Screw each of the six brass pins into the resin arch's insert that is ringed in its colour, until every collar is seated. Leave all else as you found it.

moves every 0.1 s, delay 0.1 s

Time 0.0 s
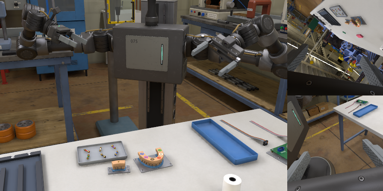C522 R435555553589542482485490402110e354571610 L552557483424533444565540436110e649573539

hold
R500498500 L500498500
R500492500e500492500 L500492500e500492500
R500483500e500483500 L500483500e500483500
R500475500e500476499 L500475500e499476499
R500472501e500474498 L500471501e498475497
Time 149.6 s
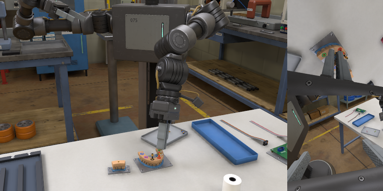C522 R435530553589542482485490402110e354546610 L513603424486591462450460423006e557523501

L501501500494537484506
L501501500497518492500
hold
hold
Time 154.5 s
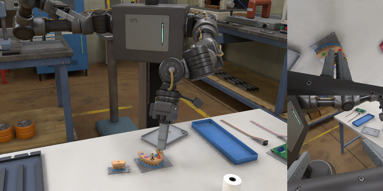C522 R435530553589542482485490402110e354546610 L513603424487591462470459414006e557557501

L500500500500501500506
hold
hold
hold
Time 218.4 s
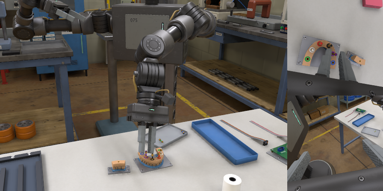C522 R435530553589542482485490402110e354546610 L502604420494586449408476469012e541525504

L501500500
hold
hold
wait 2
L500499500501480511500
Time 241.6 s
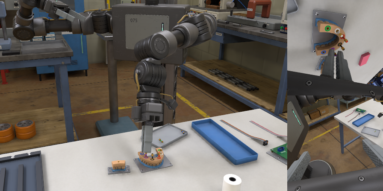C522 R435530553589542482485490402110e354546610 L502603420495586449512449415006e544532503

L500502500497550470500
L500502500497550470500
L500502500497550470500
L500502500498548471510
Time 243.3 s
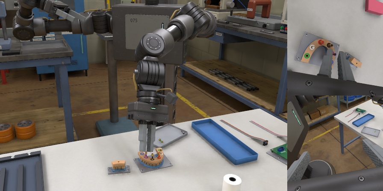C522 R435530553589542482484490402110e354546610 L502602420495586449419466451013e541525504

L501501500503449531500
L500500500503449530500
L500500500503450530500
L500500500503450530500
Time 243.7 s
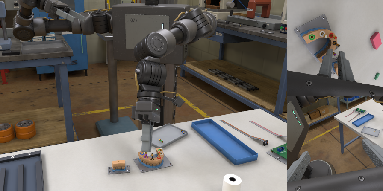C522 R435530553589542482484490402110e354546610 L502603420495586449494449414013e543531503

L501500500503449530500
L500500500503449530500
L500500500503449530500
L500500500503450530500
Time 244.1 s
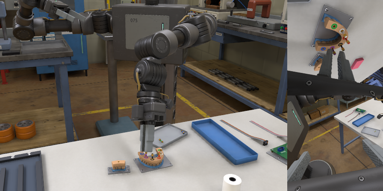C522 R435530553589542482484490402110e354546610 L502603420495586449560462430013e544534502

L500500500503450530500
L501500500503449530500
L501500500503449530500
L500499500502449530500
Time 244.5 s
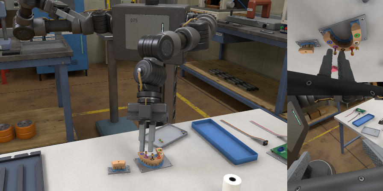C522 R435530553589542482485490402110e354546610 L502603420495586449599497485013e545538502

L500500500503449530500
L500500500503450530500
L500500500503449531500
L500500500503449530500
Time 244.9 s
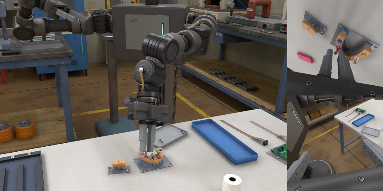C522 R435530553589542482485490402110e354546610 L502603420495586449573538557013e546542502

L500500500503450530500
L499501501503450530500
L500500500503449530500
L500500500503449530500
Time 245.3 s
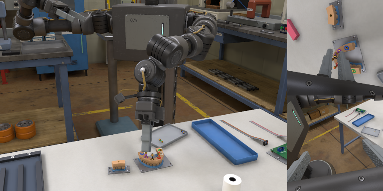C522 R435530553589542482484490402110e354546610 L502603420495586449503551586013e547545501

L500500500503449530500
L500500500502450530500
L501500500502450530500
L501500500503450531500
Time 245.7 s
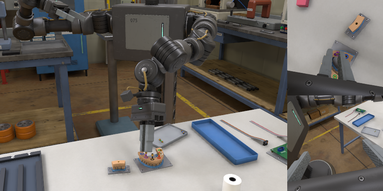C522 R435530553589542482484490402110e354546610 L502603420495586449439538569013e548548501

L500500500503449531500
L500500500503449530500
L500500500503453528500
L500502500502468519500
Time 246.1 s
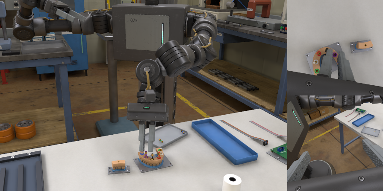C522 R435530553589542482484490402110e354546610 L502603420495586449401501512013e549553501

L500504500500487508497
L500504500500498501497
L501502500500502499497
L500500500500502499497
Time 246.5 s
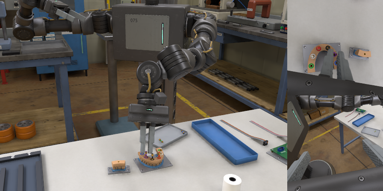C522 R435530553589542482485490402110e354546610 L502604420495586449401490493009e549556502

hold
hold
hold
L500499500500500500497
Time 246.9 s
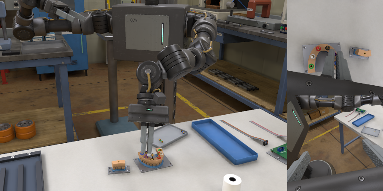C522 R435530553589542482484490402110e354546610 L502604420495586449401491494005e549556502

hold
hold
L500500500500500500506
L500500500499503499500
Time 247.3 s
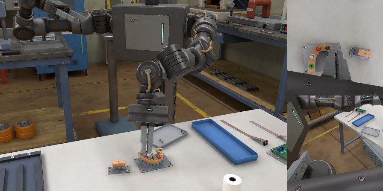C522 R435530553589542482484490402110e354546610 L502604420495586449401491494004e549556502

L500500500498519490500
L500500500498536479500
L501500500498547472500
L501500500497550469500
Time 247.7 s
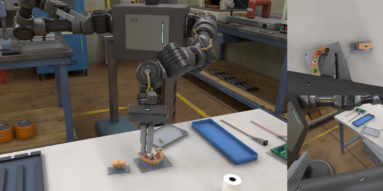C522 R435530553589542482485490402110e354546610 L502604420494586449403508525005e550555502

L501500500497551469500
L501500500496551469500e497483500
L500500500497551469506
L500499500496550469500
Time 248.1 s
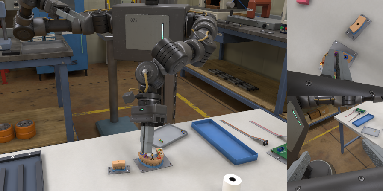C522 R435530553589542482485490402110e354546610 L502604420494586449459545580006e548547501

L500499500497550470500
L500499500497550470500
L500500500497551470500
L500500500496551470500
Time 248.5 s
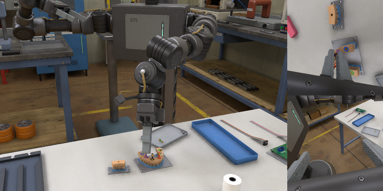C522 R435530553589542482485490402110e354546610 L502604420495586449526550582007e546544501

L500500500497551470500
L500500500497550470500
L500500501497550470500
L500500501496550470500
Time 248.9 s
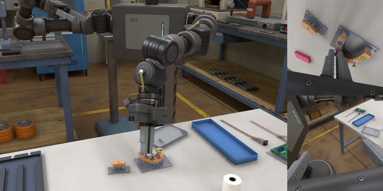C522 R435530553589542482484490402110e354546610 L502604420495586449591525532006e545541502

L500500501497550470500
L500499501497550470500
L500499501497550470506
L501499500497550470500
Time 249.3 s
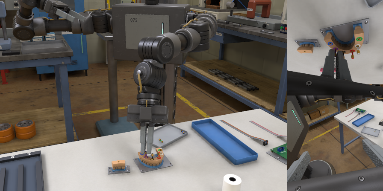C522 R435530553589542482484490402110e354546610 L502604420494586449596491475005e545538502

L501499500497551469500
L501499500497550469500
L501499500497550470500
L501499500497550470500
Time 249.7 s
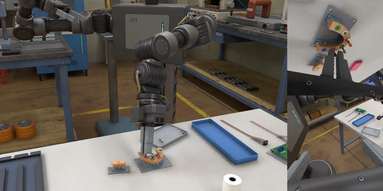C522 R435530553589542482484490402110e354546610 L502604420495586449540455420006e544534502

L500499500496550470500
L500499500496550470506
L500499500497551470500
L500499500497551470500
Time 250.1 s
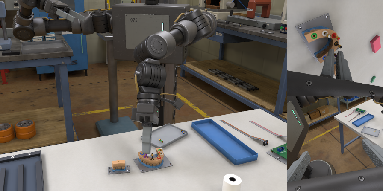C522 R435530553589542482485490402110e354546610 L502604420495586449464451421007e543529503

L500499501497550470500
L500499501497548471510
L500500501498532480506
L501500500499516491500
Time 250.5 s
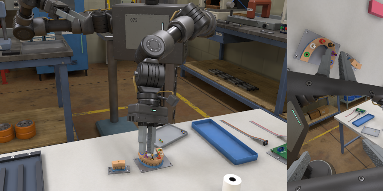C522 R435530553589542482485490402110e354546610 L502604420495586449414470458016e541526504

L500500500500504498500
hold
hold
hold
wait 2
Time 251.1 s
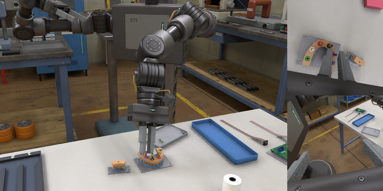C522 R435530553589542482484490402110e354546610 L502604420495586449410473464012e541525505

L500499500501482511500
L500498500502464522500
L501498500502452529500
L501498500503451529500
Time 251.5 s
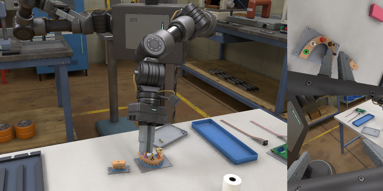C522 R435530553589542482484490402110e354546610 L502603420494586449431460440012e542526504

L500498500503451529500
L500498500503451529500
L501499500503450529500
L501500500503451530500
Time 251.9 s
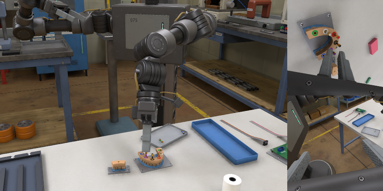C522 R435530553589542482484490402110e354546610 L502603420495586449510450414012e544531503

L500500500503451529500
L500500500503451529500
L499500500503451529500
L500500500502451529500
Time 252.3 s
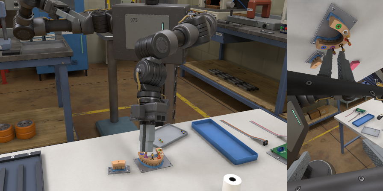C522 R435530553589542482485490402110e354546610 L502603420495586449576471442012e544535502

L501500500503451529500
L501500500503451530500
L500500500503451530500
L500500500502452528500
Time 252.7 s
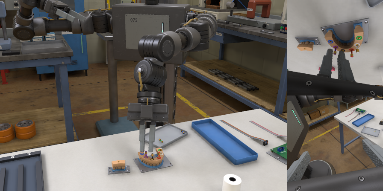C522 R435530553589542482485490402110e354546610 L502603420494586449600508503012e545539502

L500502500502462522500
L500504500502474516497
L500504500501487508497
L500502500500496502497
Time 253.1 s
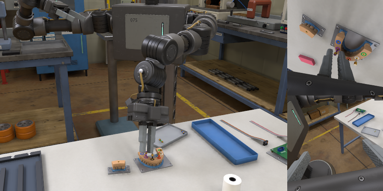C522 R435530553589542482484490402110e354546610 L502604420494586449587529540012e546541502

L500500501500501499497
hold
L500500501
hold
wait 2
